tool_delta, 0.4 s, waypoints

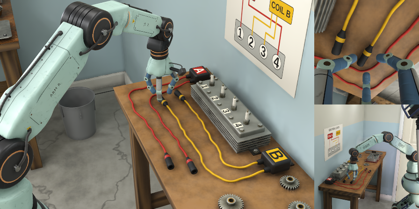R -13 813 1254, 0 100 1, -91 1 -41, 46, tips 0 -31 147, 27 16 147, -27 15 146. Base. Camera 859, -2 57 82, 100 3 0

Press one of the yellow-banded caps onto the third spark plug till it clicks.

R505501530500500500491t500505500i495497500m503499501 B500500500
